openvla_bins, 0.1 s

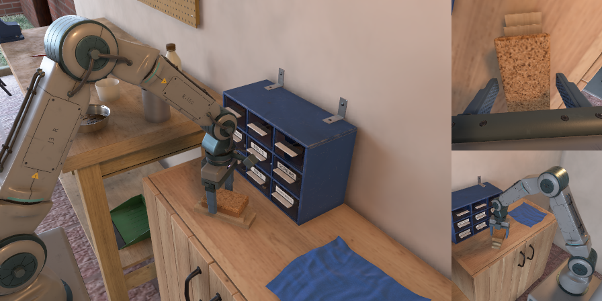R -12 123 1039, 2 84 54, -44 50 -75, 83. Camera 716, -1 -84 -54

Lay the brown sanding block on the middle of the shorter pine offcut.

128 120 123 128 128 128 193
